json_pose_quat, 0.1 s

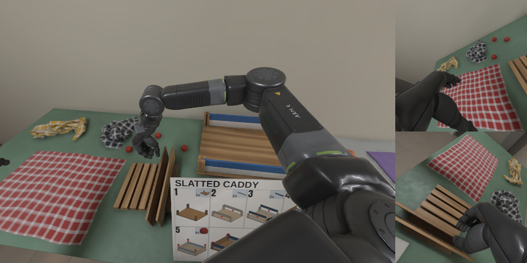R 430 -21 178, -24 -23 -94, 44 84 -32, 15, tips 15 32 125, 21 62 125, 4 62 125, -12 63 122, -28 64 109. L 401 339 313, 0 0 -100, -98 17 0, 96, tips 15 12 123, 21 -106 124, 4 -106 125, -13 -107 122, -28 -104 102. Base. Head -25 45. Camera 66 -32 626, 64 -30 -71, -42 -91 0
{"right": {"position": [0.430, -0.021, 0.178], "rotation": [0.090, -0.242, -0.955, 0.145], "gripper": 0.015, "thumb": [0.015, 0.032, 0.125], "index": [0.021, 0.062, 0.125], "middle": [0.004, 0.062, 0.125], "ring": [-0.012, 0.063, 0.122], "little": [-0.028, 0.064, 0.109]}, "left": {"position": [0.401, 0.339, 0.313], "rotation": [0.002, -0.643, 0.766, -0.001], "gripper": 0.096, "thumb": [0.015, 0.012, 0.123], "index": [0.021, -0.106, 0.124], "middle": [0.004, -0.106, 0.125], "ring": [-0.013, -0.107, 0.122], "little": [-0.028, -0.104, 0.102]}, "base": [0.000, 0.000, 0.000], "head": [-0.438, 0.784]}

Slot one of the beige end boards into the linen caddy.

{"right": {"position": [0.402, -0.009, 0.154], "rotation": [0.090, -0.235, -0.957, 0.146], "little": [-0.027, 0.064, 0.109]}, "left": {"rotation": [0.003, -0.642, 0.766, 0.000]}}
